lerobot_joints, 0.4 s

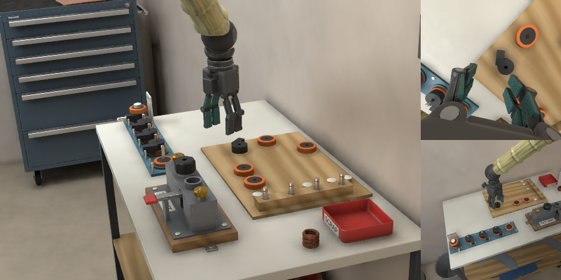R joints 107 13 40 84 -61 -49 26, 817 -41 84, -1 0 -100, 44 -90 0, 66. Torso joints 810. Camera 311 -1546 686, 28 88 -38, 95 -32 -6
{"j1.pos": 106.9, "j2.pos": 13.0, "j3.pos": 39.8, "j4.pos": 84.0, "j5.pos": -61.3, "j6.pos": -49.3, "j7.pos": 26.3, "grip.pos": 59, "t1.pos": 810.2}

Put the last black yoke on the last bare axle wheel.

{"j1.pos": 104.2, "j2.pos": 14.4, "j3.pos": 41.1, "j4.pos": 79.6, "j5.pos": -62.4, "j6.pos": -50.6, "j7.pos": 12.0, "grip.pos": 59, "t1.pos": 810.4}
